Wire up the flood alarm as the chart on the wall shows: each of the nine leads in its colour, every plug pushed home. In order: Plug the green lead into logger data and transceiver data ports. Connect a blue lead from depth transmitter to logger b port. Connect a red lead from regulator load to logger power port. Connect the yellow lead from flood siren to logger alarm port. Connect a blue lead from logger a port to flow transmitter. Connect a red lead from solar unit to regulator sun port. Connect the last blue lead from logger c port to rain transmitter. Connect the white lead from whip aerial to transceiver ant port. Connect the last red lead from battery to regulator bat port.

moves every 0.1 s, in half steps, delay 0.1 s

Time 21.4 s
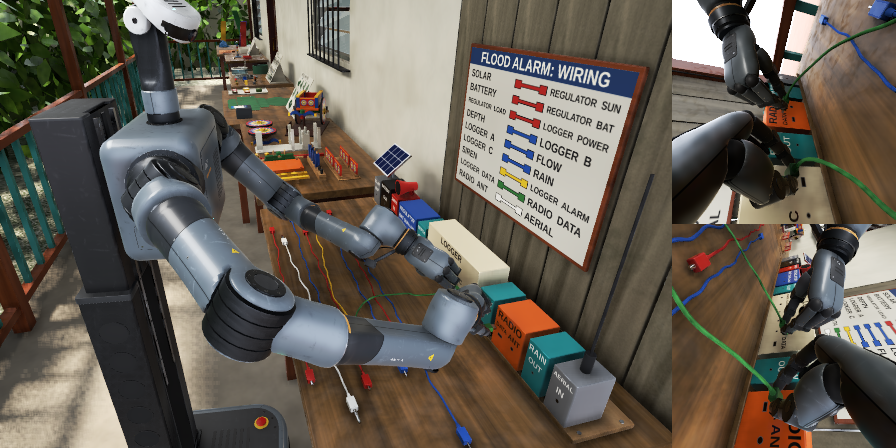C527 R573647424565574514499482598003t517533624i525559625m506545564r486543556e473583356 L566647459565574520454518587003t517467623i525441625m506455563r486457556e462624533

R503520503498496501500 L504522500496502502500
R511540506496492500500 L509540500495504502500
R519538509497492499500t501510497 L516538502495504502500
R523524507498496501500 L521526504
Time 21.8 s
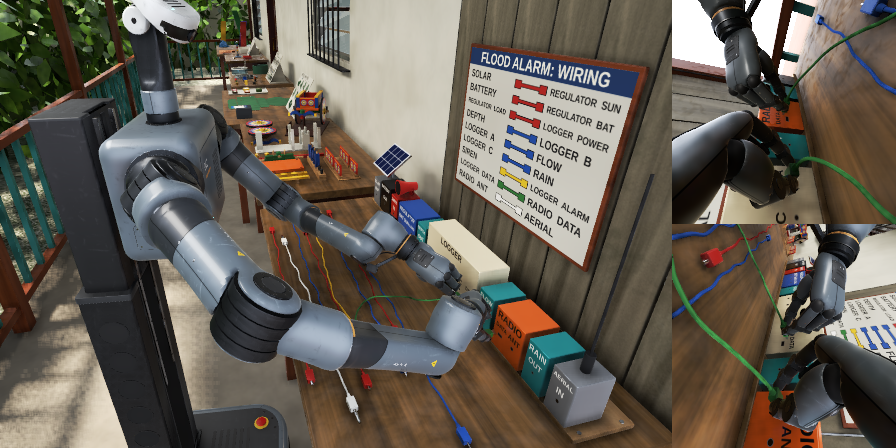C527 R575653425565575516495484599003t517533624i525559625m506545564r486543556e474585358 L567653459564575516455519587003t517467623i525441625m506455563r486457556e461625533

R518512505 L519512503
R512502503 L512502503
R510498502502500499500 L509500505498500501500
R510500502502502499500t502511497i499489497 L510502507497498499500
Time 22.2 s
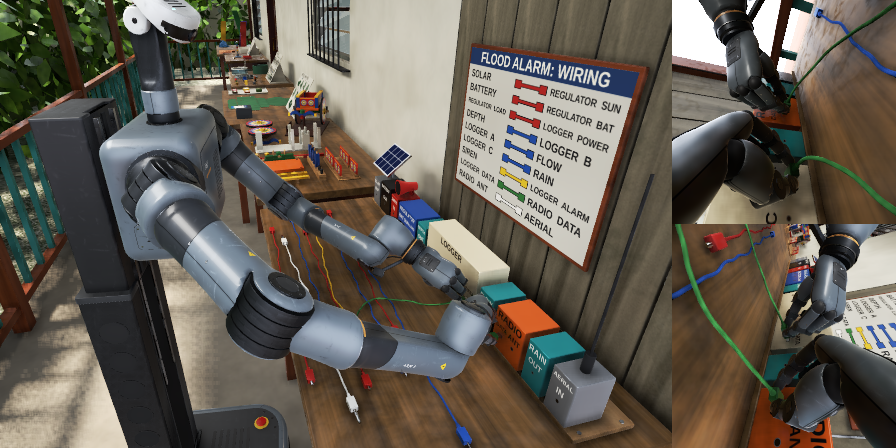C527 R578655426564575516494484599002t516533624i525559625m506545564r486543556e478588362 L571655460564575515456520587003t517467623i525441625m506455563r486457556e463624531

R510502502t502513496i499488496
Rt502515495i499486495 Lt501489497i499510497
R508500503t502517495i499484494 L505504506t501487496i499511496
R508502503t503518494i499483493 Lt502486495i499513495
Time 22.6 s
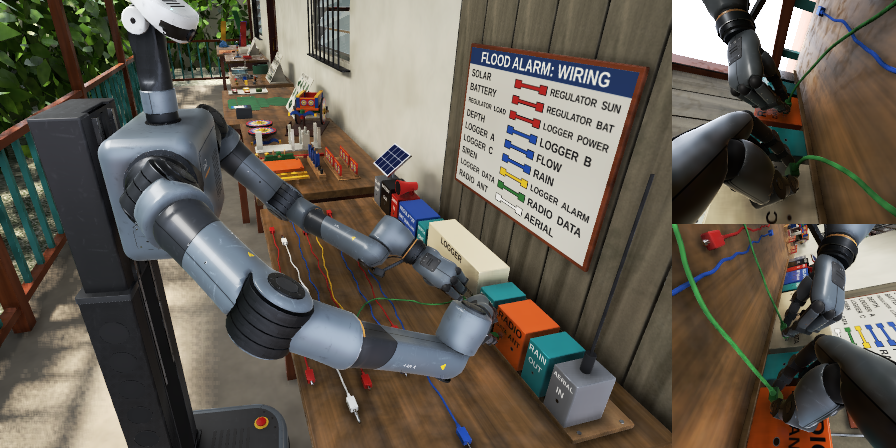C527 R578655426564575516495483598002t516533623i525559625m506545564r486543556e478589362 L571655460565575515455521587003t517467623i525441625m506455563r486457556e463624531

Rt503519493i499482492 Lt503484495i499515494
Lt503483494i499517493
Lt503482494
R508500503503502501500t504527489i498476488 L506504504498498501500t504475490i498524488
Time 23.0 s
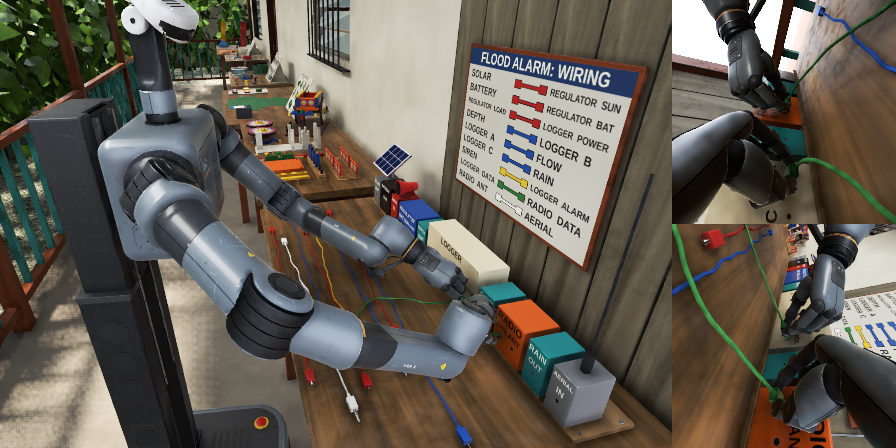C527 R579655426564575516495483598002t516533623i524558625m506545564r486543556e478589362 L571655460565575515455521587002t516467623i525441625m506455563r486457556e462624531

R511502504504504500500t505528488i498474487 L509506505497496499500t505473489i498526487
R515502504504504500500t505529488 L514506507497494499500
R520502504503504501500t505528488 L519506509497496499500t507473489
R523504507503502501500 L522508510497498499500
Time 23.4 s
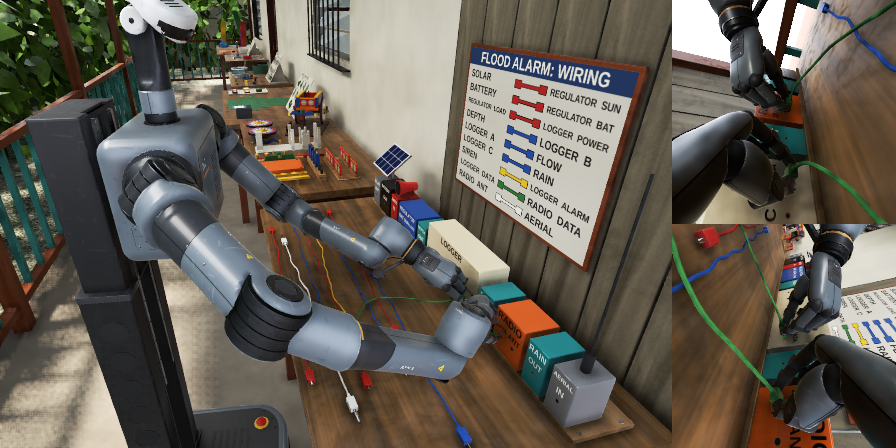C527 R579655426564575516497481598001t515534623i524558625m506545564r486543556e478590363 L571655460565575515453523585001t514466623i524442624m506455563r486457556e462625530

R525506506 L525508511
R525504506 L525508513500498500500
R523504507
hold
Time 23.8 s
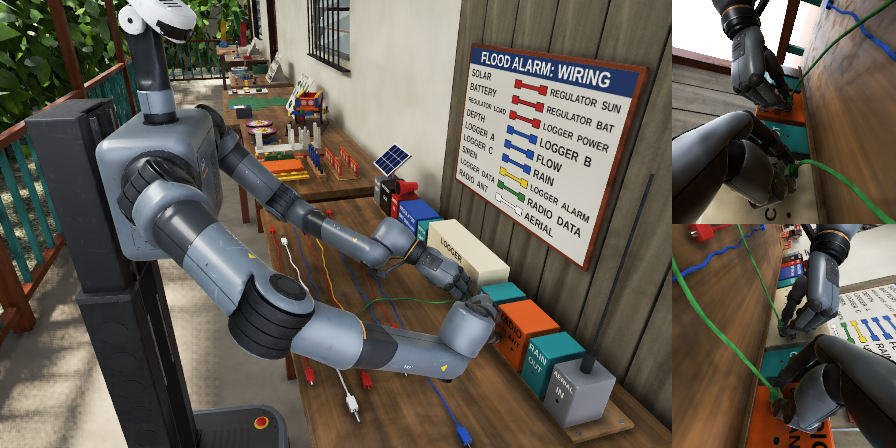C527 R580655426564575517498480598001t515534623i524558625m506545564r486543556e479590364 L573655461565575514453525585001t515466623i524442624m506455563r486457556e462624529

hold
R511502504t504523492i498478490 L510506508t505478492i498521491
R505502502t501509498i499491497 L502504505t502491497i499508497
R501500502t500499500i500501500 L499502503t500501500i500500499
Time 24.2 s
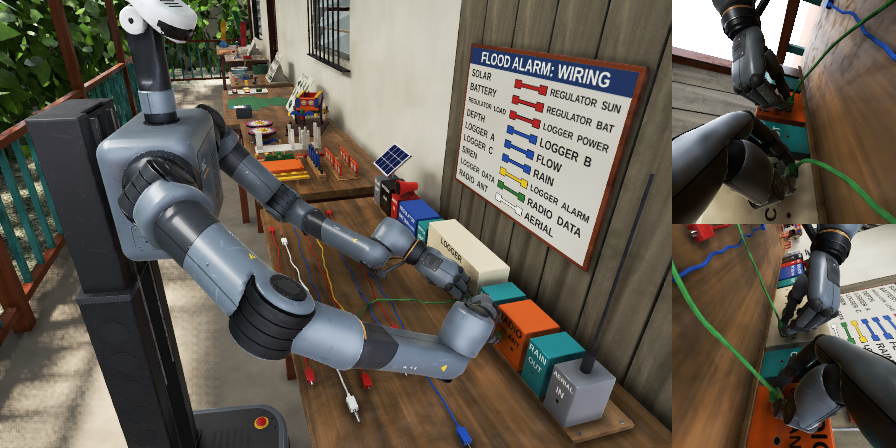C527 R580655426564575517498480598001t515533623i524558625m506545564r486543556e479590364 L573655461565575514453525585002t515466623i525442625m506455563r486457556e462625529

R498500501t500499500 L498500501t500502500i500499500
R497496499t500499500i500502500 L497496499t500503500
R496490500t500499500i500502500 L496490500t500503500i500499500
R490478498t501496500i501505500m500500501r500500501 L488476497t500505500i500497499m500500501r500501501e508492518
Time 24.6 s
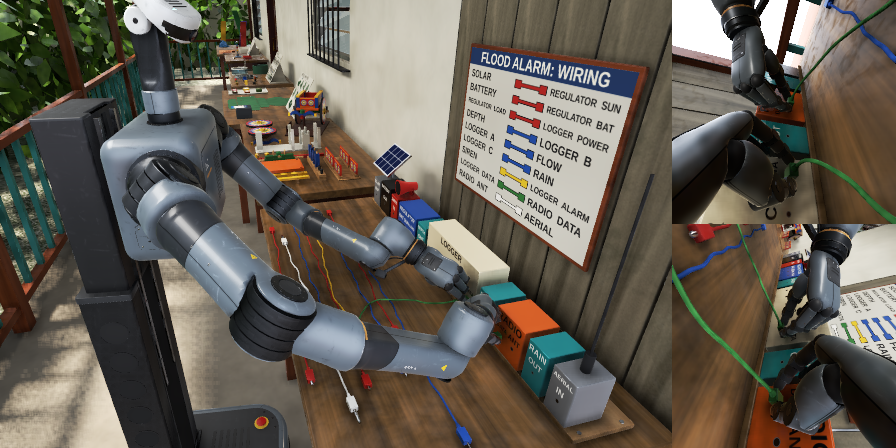C527 R580655427564575517498480598005t515530624i525560625m506545564r486543556e478590363 L572655461565575515452524584006t515469623i525439625m506455563r486457556e461625530

R480466494t502495499i501506500m500499505r500499505 L477462497t501505500i500495499m500501505r500501505
R465458491500504500500t502496500m500498507 L460456514500494500500m500500506
R452460491500510500500t501499500m500499507r500499505 L448460536501486502500t502502501i500498501m500500506r500501505
R441480491500520500500m500500506r500499505 L443476563501476502500m500500506r500501505
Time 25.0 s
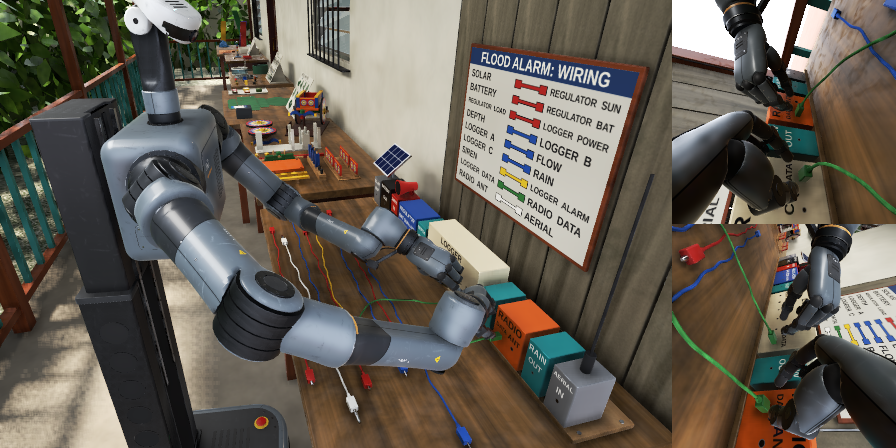C527 R575648425564575515500480598012t516526623i525566625m506543569r487542561e475585358 L566647463564575517450524583013t516474623i525434624m506455568r487458561e460625534

R437502496500528500500m500501504r500499505 L443496583501468502500m500501505
R437514497500532500500 L445508593503464501500m500501504r500501504
R440516498498534501500 L446512594503462501500
R444516497498534501500m500500501 L447510592503462501500
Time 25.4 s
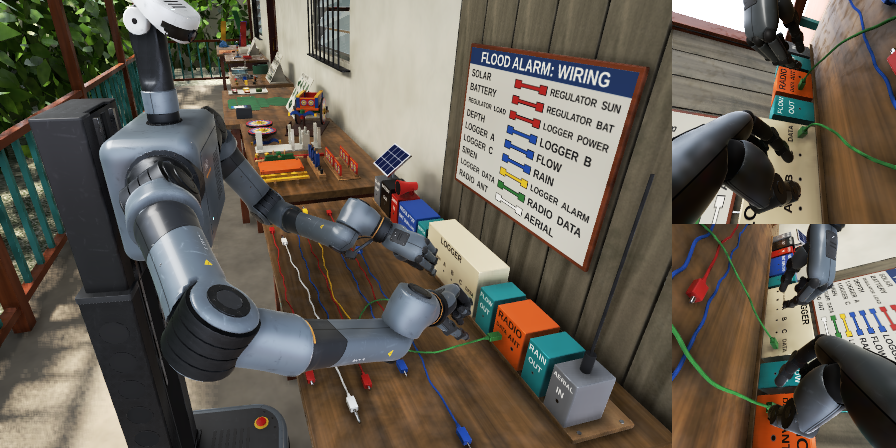C527 R561648423566575501521480596012t516526623i525566625m506544574r487541566e463584349 L553646480558575532432523569013t517474624i525434625m506456574r487459566e448632541

R448514497499534498500 L447510592503462503500e437518522
R460510498499534498500e473522494 L445510593503464503500e440512523
R474508501500534500500 L445510593501464502500i500499500e438512519
R481506502498534501500 L447510592501462502500e439510514
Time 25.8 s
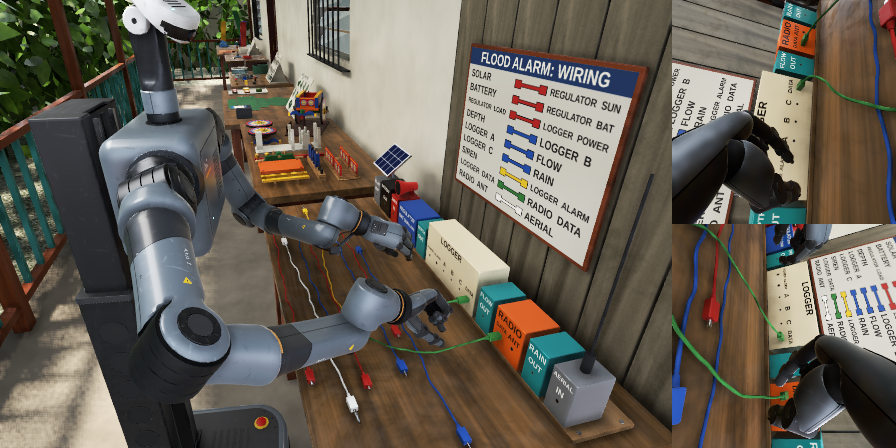C527 R551650422564575484545481587012t516526623i525566625m506544575r487541566e454589347 L541648500546575547416522549013t517474624i525434625m506456574r487460567e434636545

R478508501498534501500 L447510592503462501500e442506513
R478506501497534499500 L447510592503462503500
R480506500497534499500 L447510592503464503500
R480504500500534500500 L447510592503464501500
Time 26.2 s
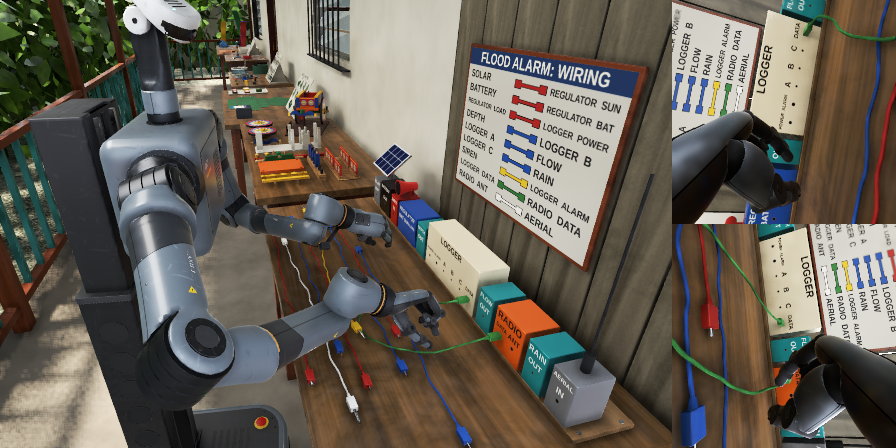C527 R546652421558575468565482574012t516526623i525566625m506544575r487541566e454594348 L528650520531575558405520525013t517474624i525433625m506456574r487460567e421638549

R480506500500534500500 L446512594503464501500
R480506500498534501500 L446510594503464503500
R480506500498534501500 L447510592503464503500e457494513
R483506501497534499500 L449510591503464501500
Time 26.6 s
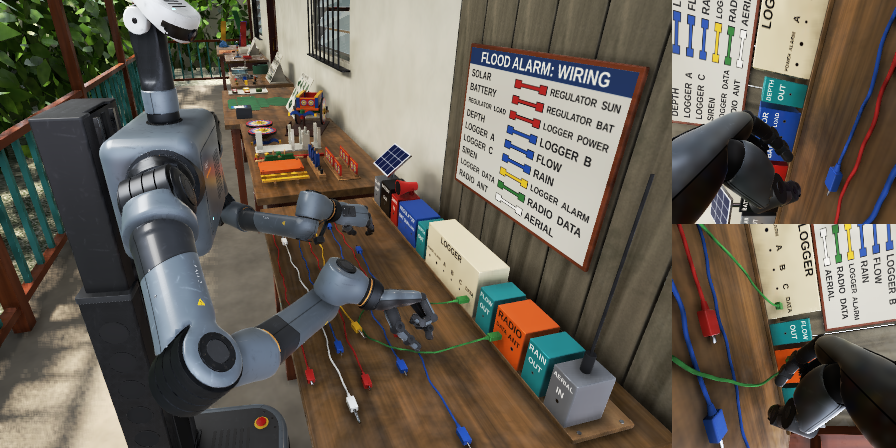C527 R542653421547575454582482554012t516526623i525566625m506544575r487541566e454603353 L515652541514575565402519499013t517474624i525433625m506456574r487460567e409637551

R483506501497534499500 L448510594501464502500
R482506499498534501500e514536535 L448510594502464504500
R482504499498534501500e516534537 L447508592503464503500
R482504499498534501500e514536540 L452508587503468501500
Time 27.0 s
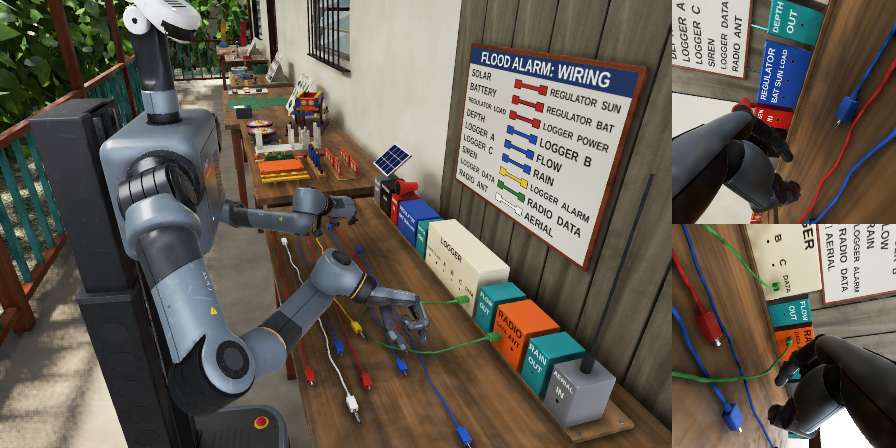C527 R537654420534574443593482532012t516526623i525566625m506544575r487541566e456612359 L503654561496574567405518474013t517474624i525433625m506456574r487460567e399635552

R482506499498534501500e512536541 L456508579503470501500
R482506499498534501500e512532541 L464506562503476501500
R484506498498532501500 L474506545501482502500
R491502500500520500500 L486502524
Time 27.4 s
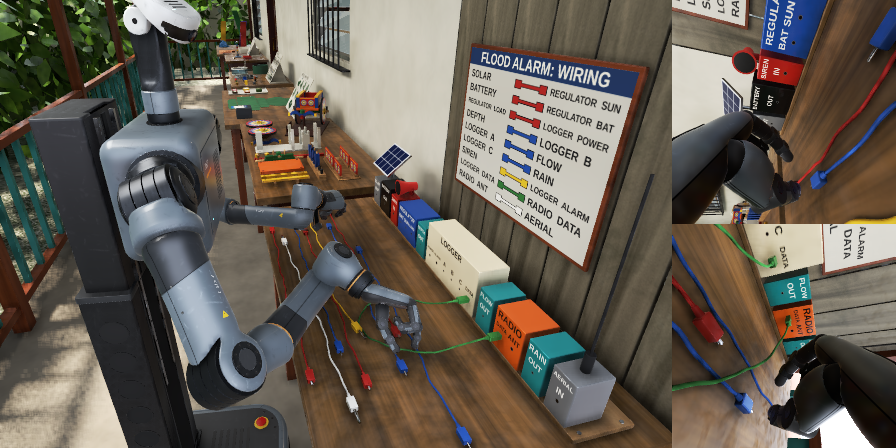C527 R533655419518574435598482508012t516526623i525566625m506544575r487541566e459619368 L493655576482573565412518456013t517474624i525433625m506456574r487460567e393634553

R496500502500508500500
hold
L500500500
R502504499 L500504500
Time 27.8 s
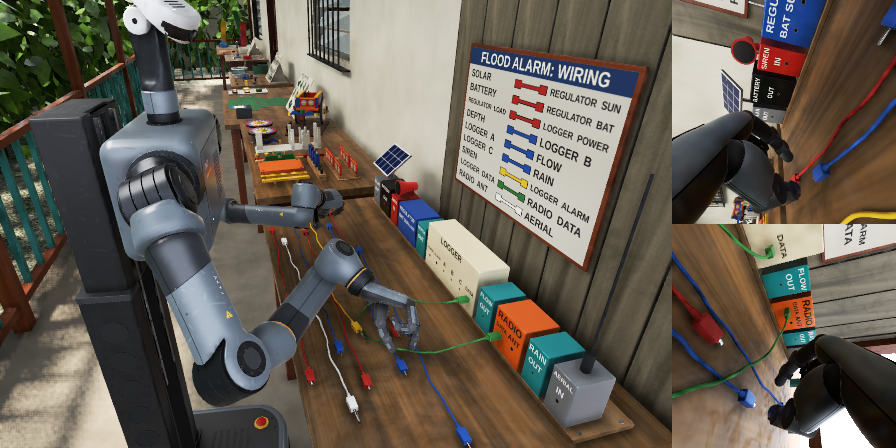C527 R532655420514574434598482501012t516526623i525566625m506544575r487541566e459621371 L491655578480573565413518454013t517474624i525433625m506456574r487460567e393633553

R499516498499498498500 L501520502502498499500
R499532498 L500536500
R499540498 L495542498
R497540499500498500500 L490540498
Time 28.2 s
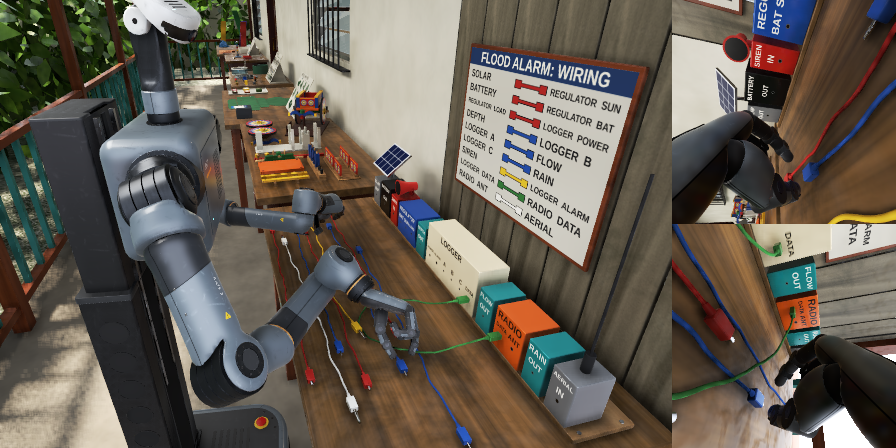C527 R532660419515574434598482502012t516526623i525566625m506544575r487541566e458622371 L491661578480573565414518453013t517474624i525433625m506456574r487460567e392634552

R498532501 L495530498
R500524500 L497520499e500498504
R500512500500500500500 L502510499500500500500
hold
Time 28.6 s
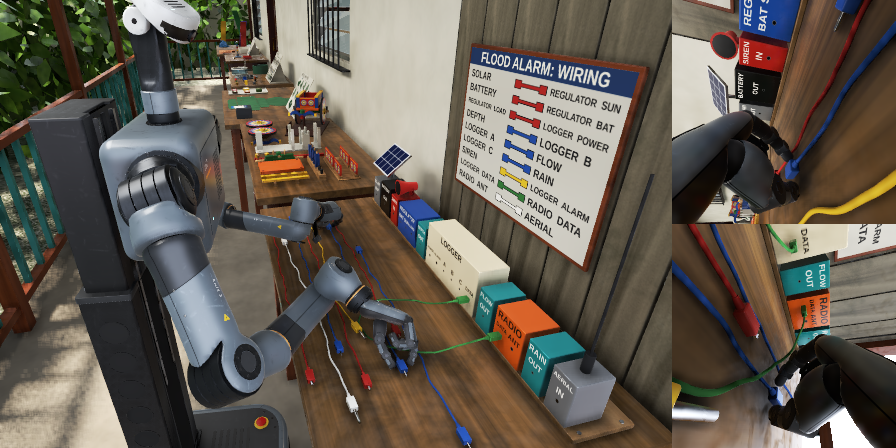C527 R532666419516573434598481503011t515527623i525566625m506544575r487541566e457623372 L490666577480573566414519453012t515474624i525433625m506456574r487460567e391634552

Rt502498501 L501506502t502500500
Lt503500500
Rt503501501i500498500 Lt503497500i500503500
Rt502504500i500496500 Lt502495500i499506500
Rt502504500i500496500
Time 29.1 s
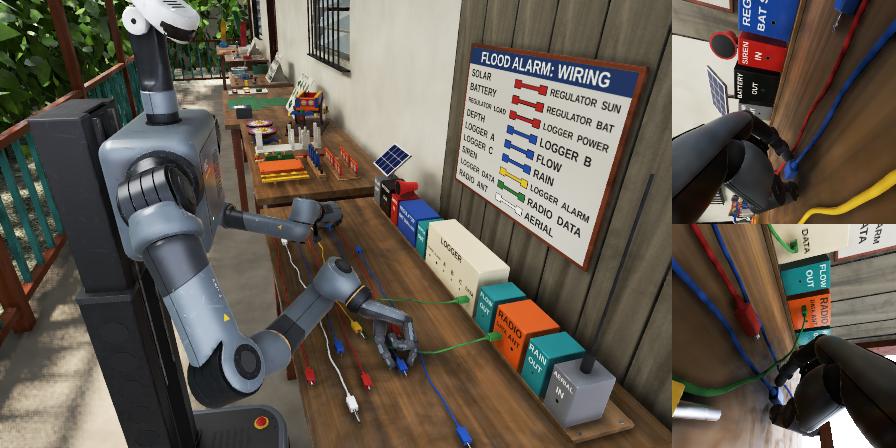C527 R531666419516573434598482503010t515528623i525565625m506544575r487541566e457624372 L490666577480573566414518453011t515473623i525434625m506456574r487460567e391634552

R502506499t502505500i500496500 Lt502495500i499506500
Rt502505500i500495500 Lt502495500i500507499
Rt502504500 Li499507499
Rt501500500 Lt501500500i500505499
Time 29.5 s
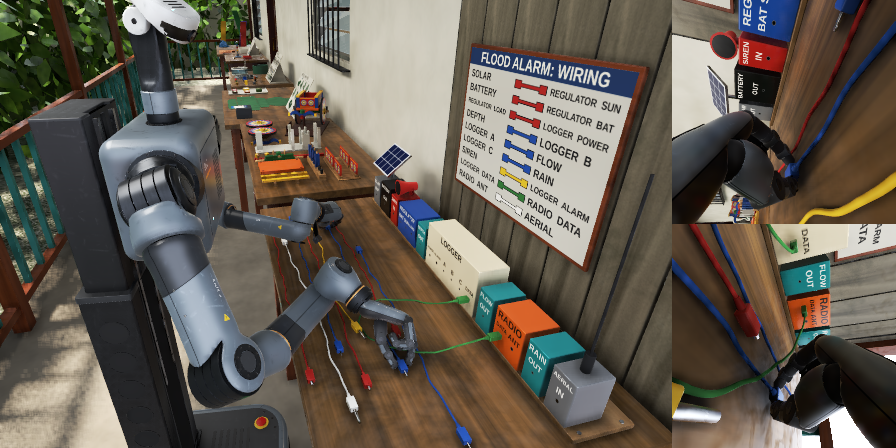C527 R532666419516573434598481503004t516532624i525561625m506544575r487541566e457624372 L491666577480573566414519453004t516468624i525439626m506456574r487460567e391634552

Rt502504499i500495498m500500499 Lt501495499i499507498r500500499
Rt502509497i499490496m500500497r500500497 Lt502490497i499512496m500500497r500500497
Rt502513496i499487495 Lt502487496i499515494
R499502498m500500497r500500497 L498502501m500500497r500500497
R496490502m500500497r500500497 L498490496t502488496i499516494m500500497r500500497
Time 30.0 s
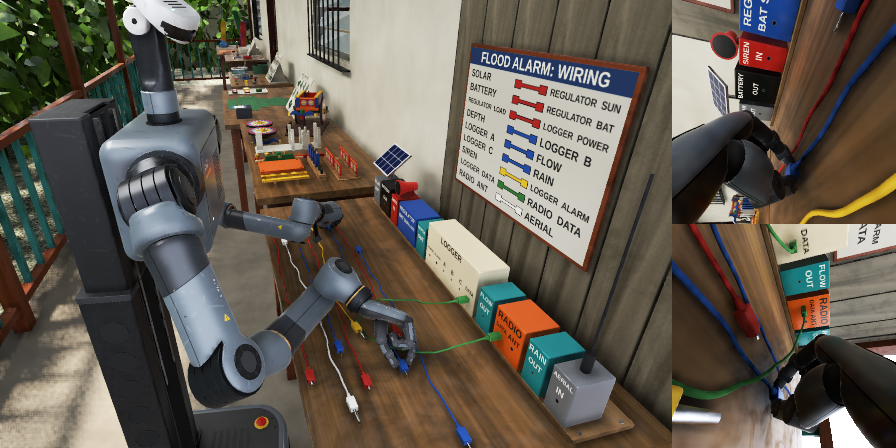C527 R532666419516573434598481503001t516534623i525561625m506544573r487541564e457624372 L491666577480573566414519453002t516466623i525440626m506456572r487460564e391634552

R496476506m500500497r500500497 L501476493m500500497r500500497
R500466509t503507498i500491497m500500497r500500497 L503466492t503491498i499511497m500500497r500500497
R500466509t503504499i500495498m500500497r500500497e512492501 L503466492t503495499i499507498m500500497r500500497
R498478505m500500497r500501498 L500478496t504494499m500500497r500499498
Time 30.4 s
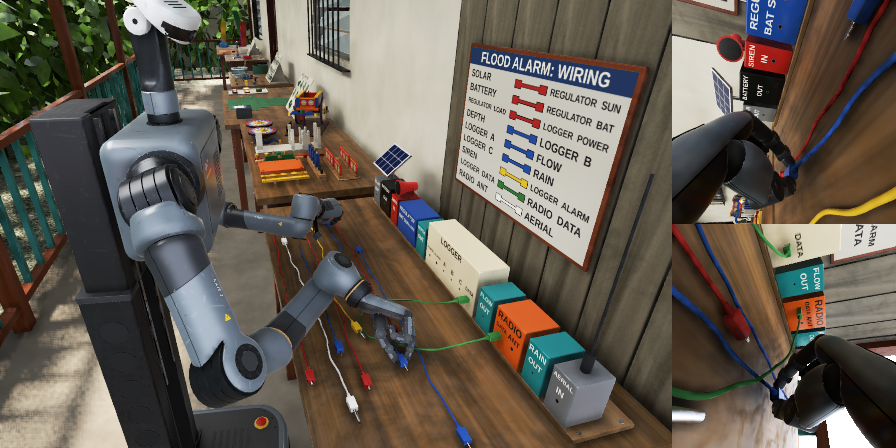C527 R531662420516573434598482503001t515534623i525560625m506544569r487541561e458623372 L491662576480573566414518453002t514467623i524442625m506456569r487459561e392634552

L499494498
Rt501505499m500501498 Lr500499499
hold
hold
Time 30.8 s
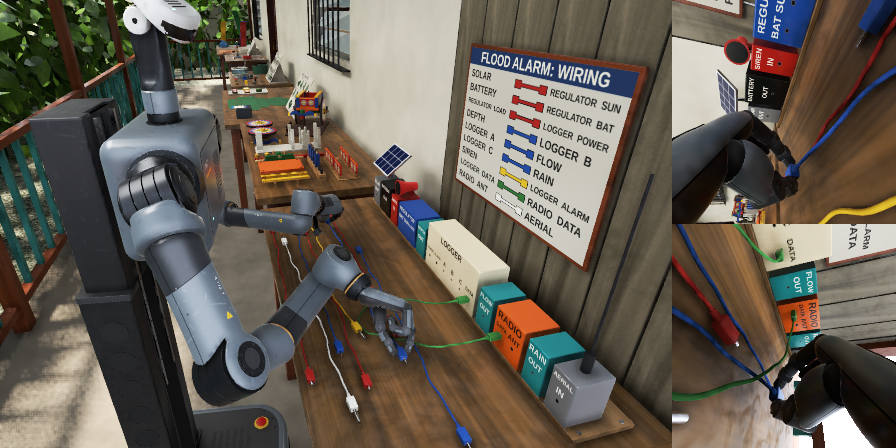C527 R531659421516573434598482503002t516533623i525560624m506544566r487541559e459622372 L491659576480573566414518453003t516468624i524442626m506456566r487459559e392634551

hold
hold
hold
hold
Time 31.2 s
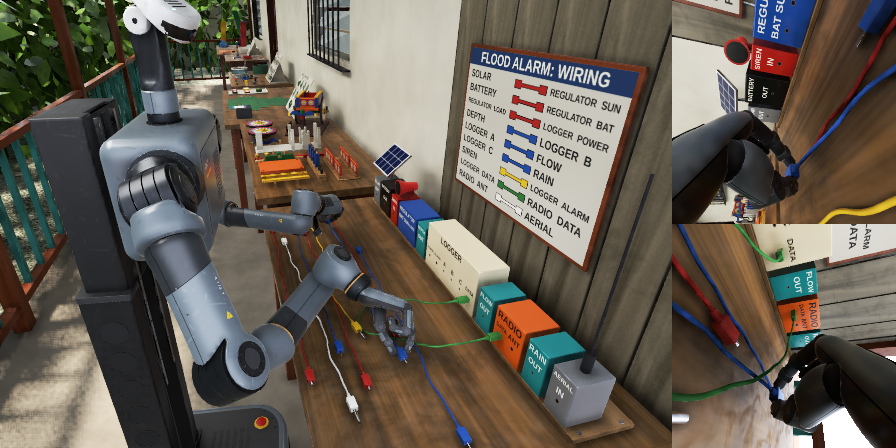C527 R531659421516573434598482503003t516533623i525560624m506545565r487542559e459622372 L491659576480573566414518453003t516468624i524442626m506456566r487458558e392634551

hold
R480494496500498500500t501506498i499494498m500500501 L480494496500498500500t501491498i499508497
R458486490t501507498i499493498m500500499r500501499 L459490492i499509497m500499499
R437478482500496500500t502507498 L439484486500496500500t501490498m500499498r500499499
R424472477500494500500i499492498r500501498 L425478483
